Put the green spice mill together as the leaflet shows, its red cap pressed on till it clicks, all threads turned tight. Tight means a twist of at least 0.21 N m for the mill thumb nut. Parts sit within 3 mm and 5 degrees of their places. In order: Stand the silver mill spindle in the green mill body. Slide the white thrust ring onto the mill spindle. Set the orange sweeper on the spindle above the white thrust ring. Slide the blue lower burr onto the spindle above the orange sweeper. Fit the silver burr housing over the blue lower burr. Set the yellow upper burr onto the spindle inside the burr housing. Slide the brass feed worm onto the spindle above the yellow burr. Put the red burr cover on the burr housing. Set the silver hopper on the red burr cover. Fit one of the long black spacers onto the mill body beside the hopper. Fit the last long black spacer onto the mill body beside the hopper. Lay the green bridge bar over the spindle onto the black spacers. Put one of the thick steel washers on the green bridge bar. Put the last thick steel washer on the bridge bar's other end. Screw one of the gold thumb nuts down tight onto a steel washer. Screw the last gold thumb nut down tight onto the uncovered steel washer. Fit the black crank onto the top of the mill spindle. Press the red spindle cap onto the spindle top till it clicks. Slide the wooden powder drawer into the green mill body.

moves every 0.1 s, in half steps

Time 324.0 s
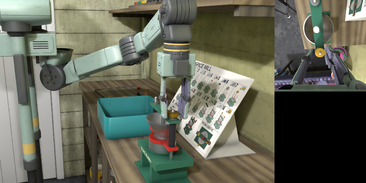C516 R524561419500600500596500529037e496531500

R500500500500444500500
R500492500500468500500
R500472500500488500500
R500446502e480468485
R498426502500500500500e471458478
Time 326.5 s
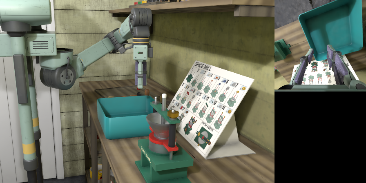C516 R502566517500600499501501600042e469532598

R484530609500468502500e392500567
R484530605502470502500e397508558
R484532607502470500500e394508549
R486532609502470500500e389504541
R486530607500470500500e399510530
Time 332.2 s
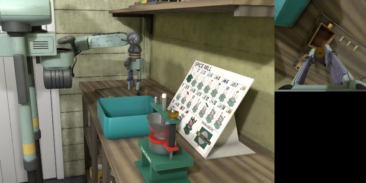C516 R495589601500600500414500551027e406541618

R516476391498494500500
R516476395
R516474397498496500500e549464491
R516474393500496500500e555458487
R516472391500494500500e560458484
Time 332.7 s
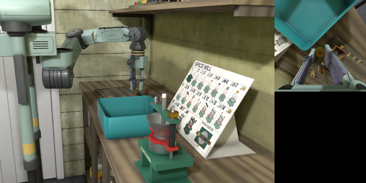C516 R499583573500600501412499548027e419532615

R516476395498494500500e566468483
R518476393e579492489
R516476395498496500500e583496485
R516476393498496500500e590496478
R516476393500494500500e595494471
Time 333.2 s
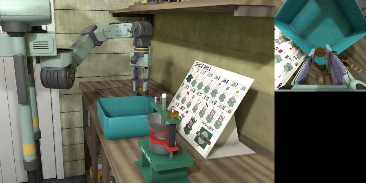C516 R503576545499600500410499544027e440527610

R516476393e592488463
R516474393498496498500e597496455
R516474393498494498500e590490448
R514474395498494500500e591492439
R514472397500496500500e588494434
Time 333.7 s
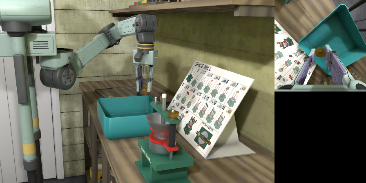C516 R507569517499600500408499539027e464524597

R514470395500496500500
R516468395500496500500
R516466395498496498500e569490416
R514466397498496498500e565498415
R514466397498494500500
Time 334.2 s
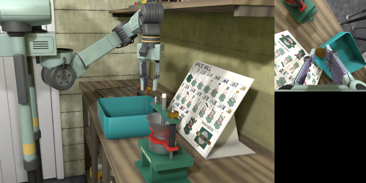C516 R511561489499600500407499535027e484521576

R514464395
R514464397500496498500e539486402
R516466397500496498500e541500398
R516470407498496498500
R513472414498496498500
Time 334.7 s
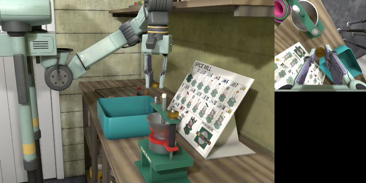C516 R515552462499600500405499532027e494517549

R509478432
R506490455500498498500
R505502477
R503508492
R502508498
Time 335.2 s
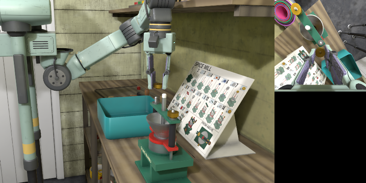C516 R516551454500600500405500530027e495516537

hold
hold
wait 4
R497508490
R491518481
R491522481
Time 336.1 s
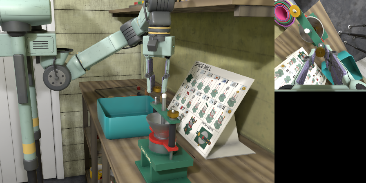C516 R515554451500600500405500531027e496517536

R494520489
R497516496
R500514498
R500508498
R500506500
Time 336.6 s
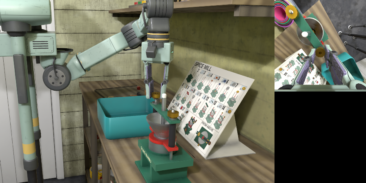C516 R514557450500600500405500531027e497519536

hold
hold
hold
R500504500
R500508498
R502510500
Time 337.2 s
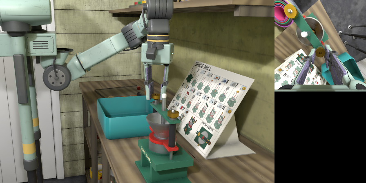C516 R514558450500600500405500530027e497520536

R500510500500506500500
R500508500500536500500e504508499
R500504500500570500500e508516497
R502500500500594500500
R502500500500604500500
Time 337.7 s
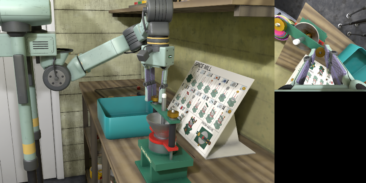C516 R514560450500600500427500568027e499524536

R502500500500608500500e513528492
R500500500500610500500
R500500500500612500500
R500500500500610500500e507518495
R500500500500612500500e498496502
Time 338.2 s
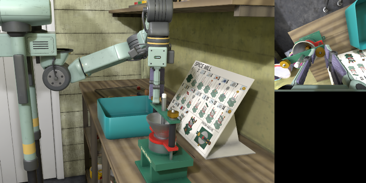C516 R514560450500600500518500598027e502531533

R500500500500610500500e498498502
R500500500500610500500e497492504
R500500502500612500500e500498500
R500500502500612500500e502504502
R502500502500612500500e498498502
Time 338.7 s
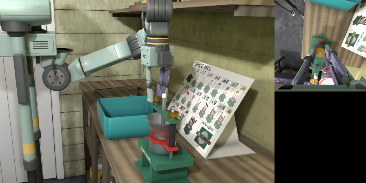C516 R514560450500600500593500537027e502530534

R502500502500614500500e500502502
R502500502500612500500e500500502
R502500502500610500500e500498500
R502500502500610500500e502506500
R502500502500610500500e498498502
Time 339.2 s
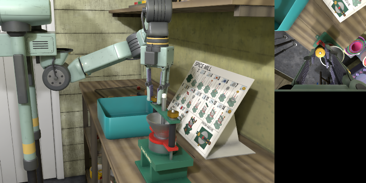C516 R514560450500600500580500441027e502530534

R502500502500612500500e498496502
R502500502500612500500e502504500
R504500501500610500500e500500500
R504500501500610500500e501502496
R504500501500612500500e500498500
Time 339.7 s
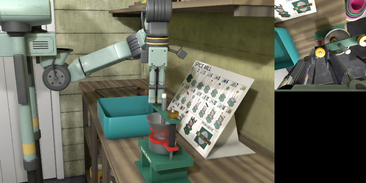C516 R514560450500600500493500400027e502530534

R504500499500612500500e498496500
R504500499500612500500
R504500499500600500500e507518493
R504500499500586500510
R504500499500552500500
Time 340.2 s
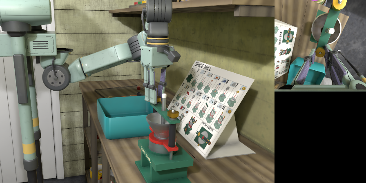C516 R514560450500600500415500447027e503533533

R504500499500510500500
R500500500500464500500e496488503
R498500498500426500500
R498500500500404500500e491474505
R500500500500394500500
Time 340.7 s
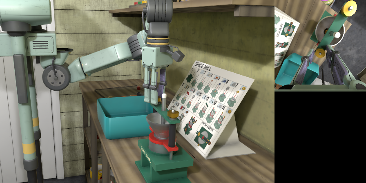C516 R514560450500600500440500420037e502531534

R500498502500388500500e487470510
R500500500500386500500
R500500500500386500500e485466508
R500500500500388500500
R500498500500388500500
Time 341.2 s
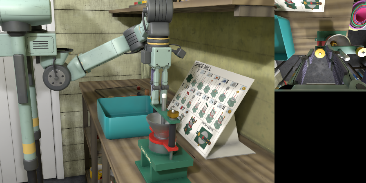C516 R514560450500600500538500407037e498523536

R500500500500388500500e494492503
R500500500500388500500
R500500500500388500500e502504500
R500498500500386500500
R500502500500388500500e502504500
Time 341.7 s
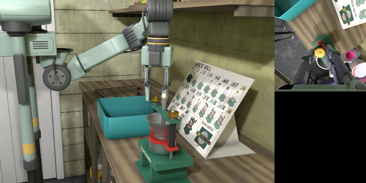C516 R514560450500600500599500484037e498521536

R500500500500390500500
R500500500500388500500e502504500
R500498500500386500500
R500502500500386500500e504508499
R500500500500390500500
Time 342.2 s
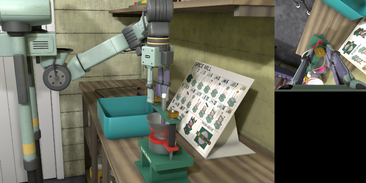C516 R514560450500600500565500576037e498521536

R500500500500388500500e500500500
R500498500500386500500e498496500
R500500500500390500500e502504500
R500500500500390500500e500502500
R500500500500386500500e502504500
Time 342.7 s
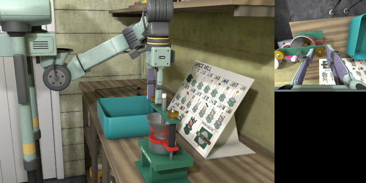C516 R514560450500600500469500595037e498521536

R500500500500388500500e502502500
R500500500500388500500
R500502500500398500500
R500500500500412500481e484472504
R500500500500442500500
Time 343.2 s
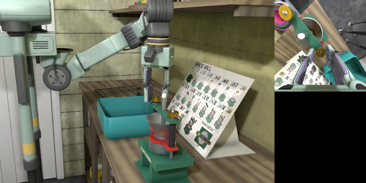C516 R514560450500600500405500531035e496518536

R500498500500474500500
hold
hold
R502500500500536498500
R502500500500574500500
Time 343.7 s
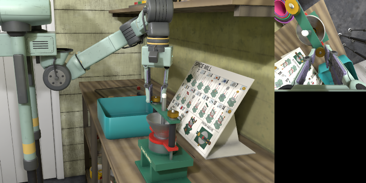C516 R514560450500600500404500528027e496518536

R502500498498602500500e516530496
R502500498498612500500
R502500500500612500500
R502500500498614500500e516532496
R500500500498616500500
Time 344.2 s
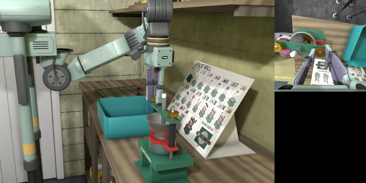C516 R514560450500600500469500595027e500526535

R500500500500614500500
R500500500500614500500e511526492
R500500500500614500500e500500502
R500500500500612500500e498498502
R500500502500614500500e502504500
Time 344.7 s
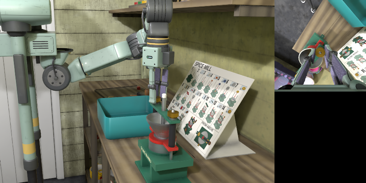C516 R514560450500600500565500576027e502530534

R500500502500614500500e499498504
R500500502500614500500e500500502
R502500502500612500500e498494500
R502500502500614500500e498496502
R502500502500612500500e502504500
